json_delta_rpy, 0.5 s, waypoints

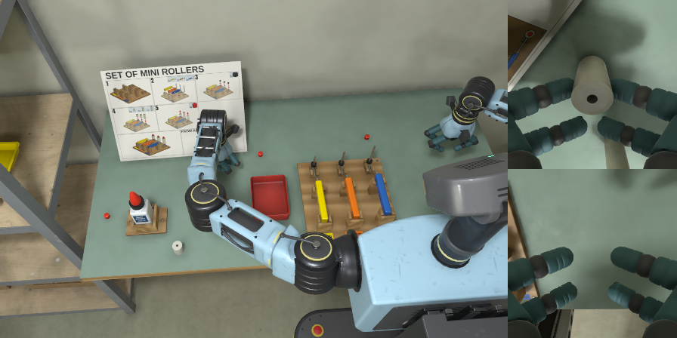R 468 -220 987, 0 0 -100, 0 -100 0, 28, tips 19 -22 109, 19 22 109, -19 22 109, -19 -22 109. L 538 440 865, 0 0 -100, -71 -71 0, 22, tips 19 19 108, 19 -19 109, -19 -12 105, -19 12 104. Base. Camera -212 357 1992, 54 -2 -84, -6 -100 -2

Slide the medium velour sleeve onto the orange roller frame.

{"right": {"position": {"x": -0.1, "y": 0.0, "z": 0.1}, "rotation": {"roll": 0.1, "pitch": 0.0, "yaw": 0.0}, "thumb": {"thumb_x": 0.0, "thumb_y": -0.3, "thumb_z": 0.0}, "index": {"index_x": 0.0, "index_y": 0.2, "index_z": 0.0}, "middle": {"middle_x": 0.0, "middle_y": -0.2, "middle_z": -0.2}, "ring": {"ring_x": 0.0, "ring_y": 0.2, "ring_z": -0.2}}, "left": {"position": {"x": -10.5, "y": -93.3, "z": 64.3}, "rotation": {"roll": 0.0, "pitch": -0.1, "yaw": -3.8}, "grip": 0.07, "thumb": {"thumb_x": 0.0, "thumb_y": -4.7, "thumb_z": -2.7}, "index": {"index_x": 0.0, "index_y": 7.9, "index_z": -4.8}, "middle": {"middle_x": 0.0, "middle_y": 1.3, "middle_z": -0.4}, "ring": {"ring_x": 0.0, "ring_y": -1.3, "ring_z": -0.3}}, "base": {"forward": 0.0, "left": 0.1, "turn_left": 0.0}}
